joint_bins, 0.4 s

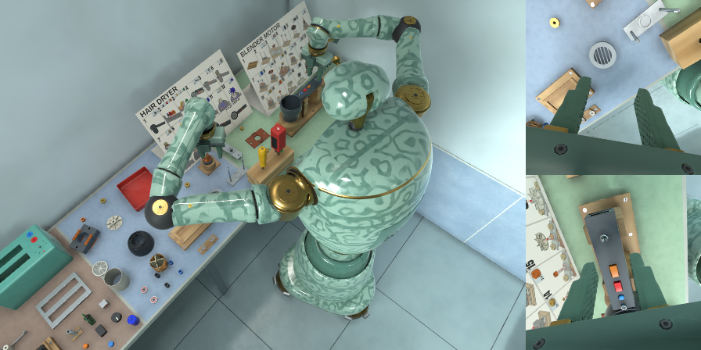R joints 106 53 -96 105 -120 107 -82, 486 -263 983, 0 0 -100, -99 -17 0, 34. L joints 109 64 -85 123 144 -123 62, 400 280 1047, 0 0 -100, -66 -75 0, 46. Torso joints 296. Base. Camera -239 529 2029, 41 -29 -86, -63 -78 -4

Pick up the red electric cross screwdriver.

132 110 137 147 130 137 163 79 128 128 128 128 128 128 128 107 128 128 128 128
